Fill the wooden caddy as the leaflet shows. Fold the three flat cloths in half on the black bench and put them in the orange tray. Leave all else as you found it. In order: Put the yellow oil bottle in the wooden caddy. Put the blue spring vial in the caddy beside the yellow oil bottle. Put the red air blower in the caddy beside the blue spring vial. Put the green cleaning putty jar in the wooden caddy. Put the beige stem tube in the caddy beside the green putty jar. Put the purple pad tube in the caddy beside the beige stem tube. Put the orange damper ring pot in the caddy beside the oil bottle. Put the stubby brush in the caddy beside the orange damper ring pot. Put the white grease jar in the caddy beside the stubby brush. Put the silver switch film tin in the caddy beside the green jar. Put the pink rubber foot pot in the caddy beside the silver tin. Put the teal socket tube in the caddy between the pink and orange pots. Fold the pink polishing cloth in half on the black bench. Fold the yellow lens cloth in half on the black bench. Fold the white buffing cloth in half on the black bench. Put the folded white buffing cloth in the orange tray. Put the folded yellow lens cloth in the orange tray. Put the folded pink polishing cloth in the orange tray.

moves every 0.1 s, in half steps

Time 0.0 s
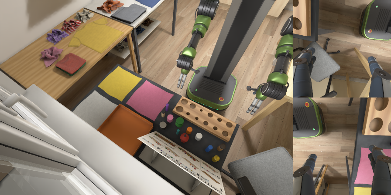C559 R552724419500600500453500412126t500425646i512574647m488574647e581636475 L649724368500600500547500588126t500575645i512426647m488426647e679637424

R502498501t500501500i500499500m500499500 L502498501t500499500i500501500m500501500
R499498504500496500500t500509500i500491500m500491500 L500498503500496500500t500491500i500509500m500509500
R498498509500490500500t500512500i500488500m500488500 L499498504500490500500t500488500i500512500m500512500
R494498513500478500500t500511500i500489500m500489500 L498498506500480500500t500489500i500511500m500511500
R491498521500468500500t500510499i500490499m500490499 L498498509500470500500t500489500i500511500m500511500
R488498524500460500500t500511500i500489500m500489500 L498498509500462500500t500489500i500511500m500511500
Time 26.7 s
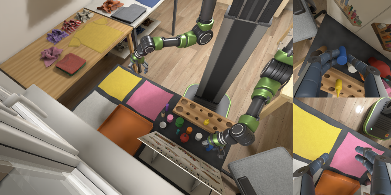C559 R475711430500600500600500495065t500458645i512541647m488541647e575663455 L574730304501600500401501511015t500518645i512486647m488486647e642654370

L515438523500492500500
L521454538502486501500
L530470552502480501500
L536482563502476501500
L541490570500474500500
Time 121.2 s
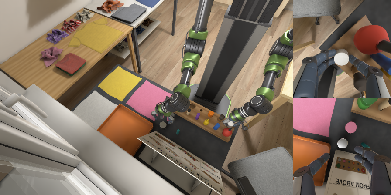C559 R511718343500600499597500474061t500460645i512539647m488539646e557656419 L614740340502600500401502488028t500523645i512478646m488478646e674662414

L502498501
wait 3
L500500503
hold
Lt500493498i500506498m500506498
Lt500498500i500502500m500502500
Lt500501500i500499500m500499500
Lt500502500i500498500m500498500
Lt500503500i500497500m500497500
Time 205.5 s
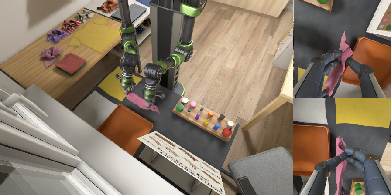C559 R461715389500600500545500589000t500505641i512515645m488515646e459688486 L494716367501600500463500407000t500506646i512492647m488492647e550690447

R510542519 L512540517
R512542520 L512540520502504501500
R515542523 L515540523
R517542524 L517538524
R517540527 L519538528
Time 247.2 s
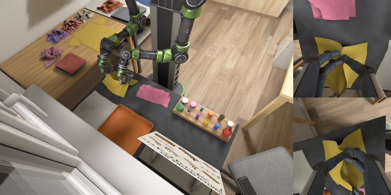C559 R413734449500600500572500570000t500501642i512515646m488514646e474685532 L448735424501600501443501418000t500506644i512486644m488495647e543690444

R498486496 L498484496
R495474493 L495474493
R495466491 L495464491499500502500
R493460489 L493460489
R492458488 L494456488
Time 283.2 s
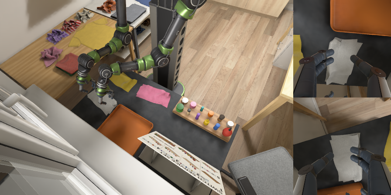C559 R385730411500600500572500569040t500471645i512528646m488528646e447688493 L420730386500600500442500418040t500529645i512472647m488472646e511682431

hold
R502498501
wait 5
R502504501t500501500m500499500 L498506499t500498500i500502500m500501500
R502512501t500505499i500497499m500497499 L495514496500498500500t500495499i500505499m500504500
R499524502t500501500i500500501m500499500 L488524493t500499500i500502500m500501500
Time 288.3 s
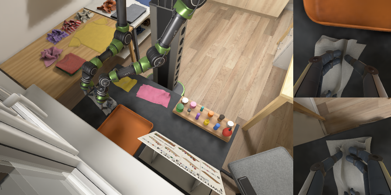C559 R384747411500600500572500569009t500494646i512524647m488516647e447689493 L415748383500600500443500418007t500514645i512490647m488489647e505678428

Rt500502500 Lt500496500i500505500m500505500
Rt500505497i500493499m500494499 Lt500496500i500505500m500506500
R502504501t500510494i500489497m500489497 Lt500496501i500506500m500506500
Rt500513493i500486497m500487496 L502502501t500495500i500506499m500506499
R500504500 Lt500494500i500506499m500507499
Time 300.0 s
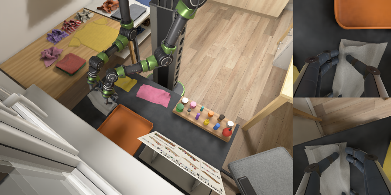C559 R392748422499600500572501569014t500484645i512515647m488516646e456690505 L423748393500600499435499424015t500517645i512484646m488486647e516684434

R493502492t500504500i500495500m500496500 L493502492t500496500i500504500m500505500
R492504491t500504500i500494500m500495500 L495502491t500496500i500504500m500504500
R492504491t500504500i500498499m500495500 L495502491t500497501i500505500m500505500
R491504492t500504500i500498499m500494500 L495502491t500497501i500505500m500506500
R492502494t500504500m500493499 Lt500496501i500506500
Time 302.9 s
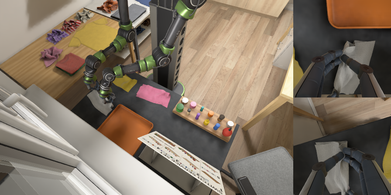C559 R390742419500600500572500570000t500497645i512510646m488508648e453690501 L420742390500600500435500424000t500505645i512493647m488492646e513683432

R497478495 L498476496
R497478495 L498478496
R498482496 L498482496
R500484497 L498486496
R500488497 L500488497
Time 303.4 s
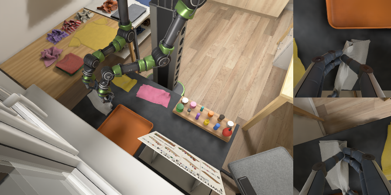C559 R389738418500600500572500569000t500497645i512510646m488508648e452690500 L420738389500600500435500424000t500505645i512493647m488492646e513682432

hold
hold
hold
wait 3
R500490497 L500490497
R496478492 L497478495
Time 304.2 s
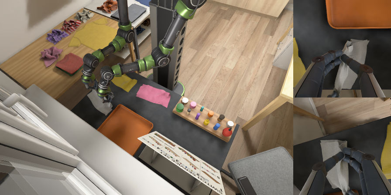C559 R389737417500600500572500570000t500497645i512510646m488508648e452690500 L420737389500600500435500424000t500505645i512493647m488492646e512682431

R491462485498498499500 L494460488500498500500
R488448480 L491448485497496500500
R485440477497496500500 L490440481496494499500
R485436475 L488436480
R485436475497498500500 L489432478496494499500
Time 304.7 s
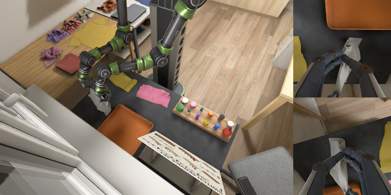C559 R386729414500600499571501571000t500497645i512510646m488508648e449689496 L418728386501600499436499423000t500505645i512493647m488492646e509681430

R483434473497498500500 L489434478
R486436473497498500500 L492436478496494499500
R490440471497496500500 L495440475
R499446466 L503448471496494499500
R507454462496496499500 L511456468494494501500
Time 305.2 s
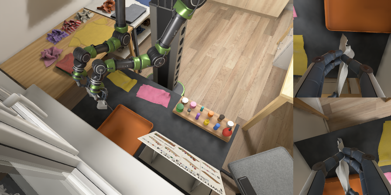C559 R384717408500600497570502572000t500497645i512510646m488508648e444688490 L416717381501600496439498421000t500505645i512493647m488492646e505678428

R518466458494496501500 L522466461493494499500
R528474453493496499500 L531476458491494498500
R536484449493496499500 L539486455491494498500
R543490447493496499500 L545490451491492498500
R546492447493496499500 L547494448491492498500
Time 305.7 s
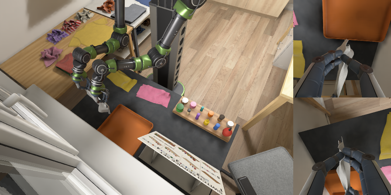C559 R388713399501600493568505573000t500497645i512510646m488508648e443687485 L421712373502600491442494419000t500505645i512493647m488492646e507679426

R547494445492496501500 L547494448491492498500
R547494445492496501500 L550496448490494497500
R547496445493496499500 L549496449490494497500
R546494447491496498500 L549496449490494497500
R547494445491496498500 L547494448491492498500
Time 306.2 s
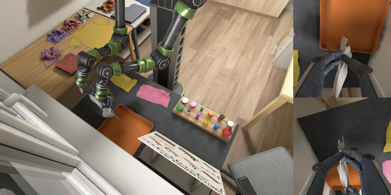C559 R397712389501599489566508575000t500497645i512510646m488508648e444686482 L430712363504599486446490417000t500505645i512493647m488492646e511680425

R544494446491496498500 L549496449491492498500
R545494444493496499500 L550496448491492498500
R546494447493496499500 L549496449488494498500
R547496445493496499500 L547494448488494498500
R547496445490496500500 L547496448490494497500
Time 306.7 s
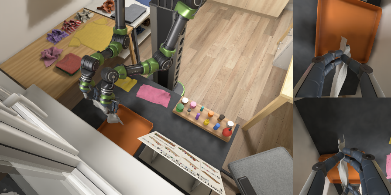C559 R405711378502599484564511576000t500497645i512510646m488508648e445685477 L438711353506598480449486415000t500505645i512493647m488492646e515682424

R544496446490496500500 L547496448491494498500
R543498444 L546500447493494499500
R539498442494496501500 L543500444493494499500
R538502441494496501500 L539502442494496501500
R535504441 L538504441494498501500
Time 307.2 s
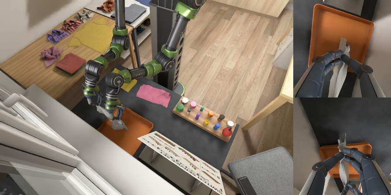C559 R413711367502598480562514577000t500497645i512510646m488508648e446683472 L447711342508597476453482414000t500505645i512493647m488492646e518682422

R535506441494496501500 L535506441494498501500
R534506440496498502500 L535508441494498501500
R534506440496496502500 L534508440496498502500
R532506438496498502500 L534506440496498502500
R532506438496496502500 L535506438496498502500
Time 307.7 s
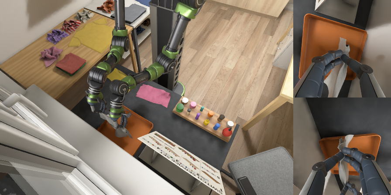C559 R419712355502597477561517578000t500497645i512510646m488508648e447679464 L453713331507596473454479414000t500505645i512493647m488492646e519682418

R534506440496498502500 L534506440496498502500
R531506443495498503500 L531506443496498502500
R528506450496498502500 L529506449
R522504461496498502500 L523504459496500502500
R517502470 L517502470
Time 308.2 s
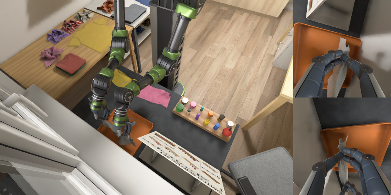C559 R424714344501597475559519578000t500497645i512510646m488508648e448675457 L458714320506596472455477414000t500505645i512493647m488492646e520681414

L511502483
L506500492
hold
R500498500
hold
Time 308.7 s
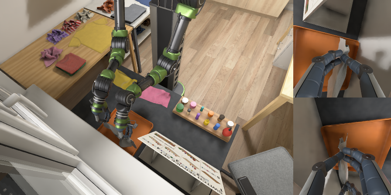C559 R426714342501597475559520578000t500497645i512510646m488508648e449674455 L460714317506595471455476414000t500505645i512493647m488492646e521681413

hold
hold
hold
hold
R499498504 L499498504
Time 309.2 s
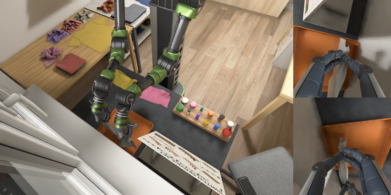C559 R426714342501597475559520578000t500497645i512510646m488508648e449674455 L460715317506595471455476414000t500505645i512493647m488492646e521681413

hold
hold
hold
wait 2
R496502505 L497502503502500501500
R491508508500500503500 L494508508502498504500
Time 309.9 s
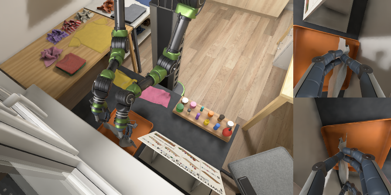C559 R425714342501597475559520578000t500497645i512510646m488508648e449674455 L459715318506595471455476414000t500505645i512493647m488492646e521681414

R486518514501500506500 L490518512505498507500
R485526516502498507500 L489526517505498507500
R491534518 L491534518503500505500
R496540517 L498538519502500504500
R503542518 L505540517
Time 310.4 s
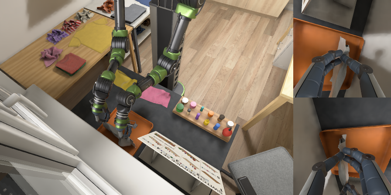C559 R423719344498597476558521579000t500497645i512510646m488508648e449675457 L458720320503596473456477413000t500505645i512493647m488492646e521681415

R509542520 L510540519
R514538521500500500500 L514538521500500500500
R515538525 L518538525501500498500
R517536527501500498500 L517536527
R519534528 L519534528
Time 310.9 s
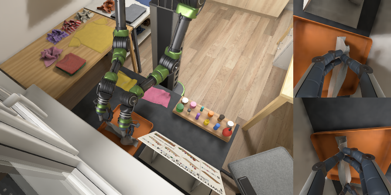C559 R426728348498597476558520579000t500497645i512510646m488508648e450678461 L460728325503596474456478413000t500505645i512493647m488492646e524683418

R519534528501500498500 L519534528501500498500
R519534531 L520534529
R519532531503500497500 L520532529503500497500
R520532532504500498500 L522532530504498498500
R520530532505500497500 L522530530505498497500
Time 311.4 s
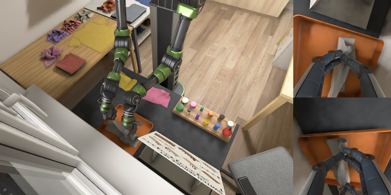C559 R429734354500597478558518579000t500497645i512510646m488508648e451680466 L464734330504597475456479413000t500505645i512493647m488492646e528685422

R522530533505500497500 L522530533505498497500
R522530533505500497500 L520528532505498497500
R522528533505498497500 L522526533505498497500
R522524533505498497500 L524524535505500497500
R522524536505498497500 L524522535505500497500
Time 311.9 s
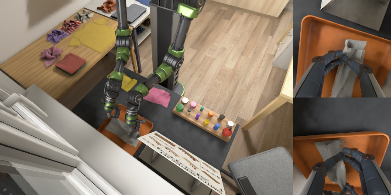C559 R433740360502598481558514580000t500497645i512510646m488508648e452682470 L468740336506598479457483411000t500505645i512493647m488492646e531687426

R524520537505500497500 L525520536505500497500
R525518539505500497500 L525518536505498497500
R525514536505500497500 L525514536504498495500
R522510533505498497500 L524512535504498495500
R519506528 L519506528
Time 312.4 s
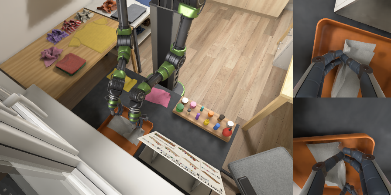C559 R438743366504599485558510581000t500497645i512510646m488508648e454684475 L473743342509598482457487411000t500505645i512493647m488492646e535688430

R514506521503500497500 L514504521
R509502515 L509502515501500498500
hold
hold
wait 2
R500500503503500500500 L502498501503500500500
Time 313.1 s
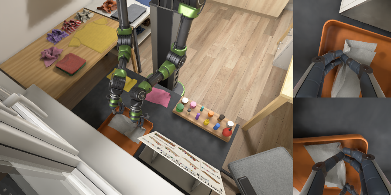C559 R439744368505599485558509581000t500497645i512510646m488508648e454685477 L474744344509598483457488411000t500505645i512493647m488493646e536689432

R502500501504498501500 L502500501506500502500
R500502500509498502500 L503500500509498502500
R500504500512498502500 L501502498510498503500
R500504500514500501500 L501500498513498503500
R502504501514500501500 L501502498513498503500
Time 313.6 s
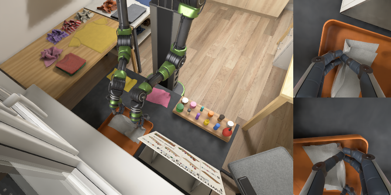C559 R439745368505599491557505582000t500497645i512510646m488508648e454684474 L474744344508599488457492410000t500505645i512493647m488493646e535688431

R502504501514500501500 L503502500513500503500
R502504501512500502500 L503502500512500504500
R502504501510500500500 L502500501510500503500
R502504501507500501500
hold
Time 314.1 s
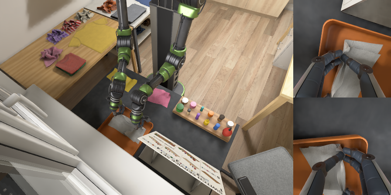C559 R440746368504600498557499582000t500497645i512510646m488508648e454682470 L474745344506600496458499409000t500505645i512493647m488492646e534688429

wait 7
R500502503
hold
R500500503
hold
hold
R499500502
hold
hold
hold
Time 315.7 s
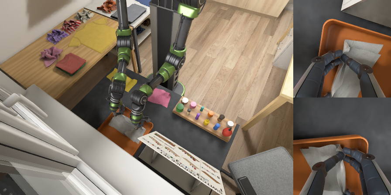C559 R440746368504600499557498582000t500497645i512510646m488508648e454682469 L474744344506600496458499409000t500505645i512493647m488492646e534688428

hold
Rt500504497i500497498m500493496
R498500499t500491500i500505500m500505499
Rt500482500i500511500m500512499
R497498497t500481501i500512501m500514500
R497498497t500488501i500508501m500510500
R497498497
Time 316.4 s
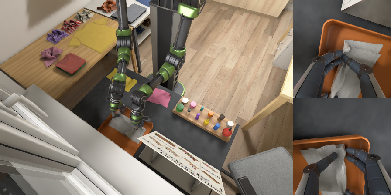C559 R439746368504600499557498582024t500479645i512520646m488520647e454682469 L474745344506600496458499409000t500505645i512493647m488493646e534688428

R495498496
hold
R497500495
hold
R497502497
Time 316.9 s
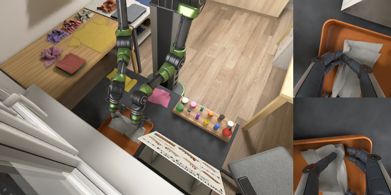C559 R439746367504600499557498582026t500478646i512521647m488521646e454681467 L474744344506600496458499409000t500505645i512493647m488493646e534688428

R498502499
hold
hold
Rt500499500
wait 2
Lt500490495i500509496m500507497
Lt500501498i500500498m500499499
Rt500498501 Lt500513500i500490499m500490500
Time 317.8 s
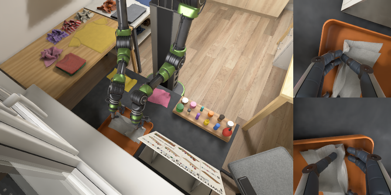C559 R438746366504600499557498582025t500479645i512521647m488521646e454681467 L474744344506600496458499409000t500506645i512492647m488492646e534688428

Lt500517500i500486499m500487500
Lt500516501m500488501
Rt500498501 Lt500508500
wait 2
R500502503t500497500
hold
R500498503 L502496501
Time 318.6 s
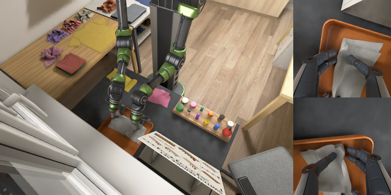C559 R438746366504600499557499582026t500478645i512521647m488521646e454681467 L474744344506600496458499409026t500522645i512479646m488479647e534688428

R500488503 L500488503502500501500
R500476503t500498501 L500478503
R500460503499500502500t500499501 L499464504
R499450504t500501500 L501456506
R499446507t500502500 L498452509
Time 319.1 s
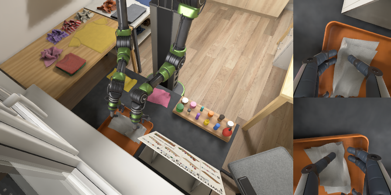C559 R438741367503600499557499582028t500476646i512521647m488521646e454682468 L474740344505600497458499409026t500522645i512479646m488479647e534688428

R498446512499500502500 L496452512
R497446516 L491450514
R495448522500500503500 L491450514502500501500
R494448523 L490450515
R494450523 L489452514500500503500
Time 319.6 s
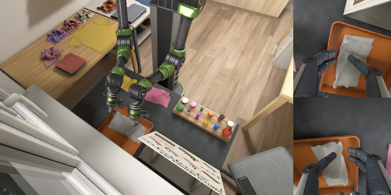C559 R437731370502600498557500582026t500477646i512521647m488521646e454683471 L473731347505600497458500409026t500522645i512479646m488479647e534688429

R495452522502500501500 L490456515
R496460520 L491464514
R496468517 L494470511
R498478512 L497480507
hold
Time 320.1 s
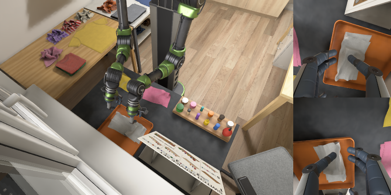C559 R437725373502600499557500582026t500477646i512521647m488521646e454684473 L471725348504600497458499409026t500522645i512479646m488479647e533688429

R499492504
hold
hold
hold
R497502495498500499500t500505500i500496500m500496500 L497502495498500499500t500497501i500503501m500504500
R493506487496500499500t500506500i500495500 L493506487496500499500t500496501i500504501m500505500
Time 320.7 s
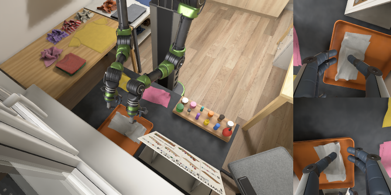C559 R436725373502600499557500582023t500480646i512519647m488520646e454684473 L471724348504600497458499409024t500521645i512480647m488481647e533688428

R489512473491500498500t500506500i500495500m500496500 L486512476491500495500t500496500i500505500m500505500
R483516463488500498500t500504500i500496500m500495500 L484516466487500494500t500495500i500506500m500504500
R482520459487500497500t500503499m500498500 L479518460484500492500t500496499i500504499m500503499
R480522455485500496500t500507498i500495499m500496499 L478520457482502493500t500497500m500502500
R480522455485502496500t500501500i500499500m500499500 L478522457482502493500t500497499i500503499m500503499
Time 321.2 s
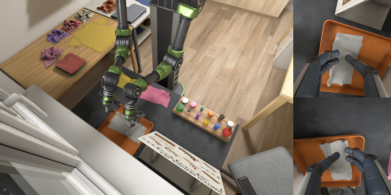C559 R433728365504600492557504582009t500487645i512513646m488515646e452682470 L468728341509599488457493410013t500515645i512486646m488486646e530686426

R480522455484502497500t500499500m500499500 L478524457482502493500t500501500i500499500m500499500
R481526456484502497500t500497501 L480526458482502493500t500500501i500500501m500500501
R484528459486500499500 L480528461485502493500t500500501m500499501
R487534461488500498500 L483532463487502494500
R489538466490500500500 L484536466490502497500
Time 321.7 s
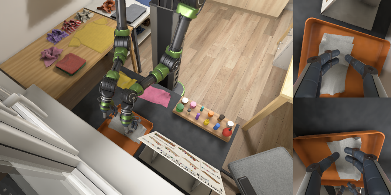C559 R430734356505599484558510581012t500485646i512514647m488514646e451681466 L464733333513597479456486411012t500515646i512486647m488486647e526685422

R491544470 L488542470490502500500
R492544475493502502500 L490544474492500501500
R495544483494502501500 L495546483
R496544492 L496542492496500499500
R498536496 L497536497
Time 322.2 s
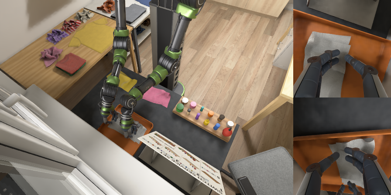C559 R429742352505598480559513580012t500485646i512514647m488514646e450679462 L463742328513596475456483412012t500515646i512486647m488486647e524684420

R498528499 L498526499
L499516502
R500508503
hold
hold
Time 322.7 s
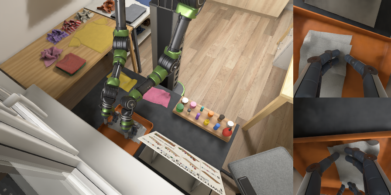C559 R429745352505598480559514580012t500485646i512514647m488514646e450678462 L462745328513596474456483412012t500515646i512486647m488486647e523683419

L502500501
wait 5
R500500500
R500502500 L499500502
hold
R502504501
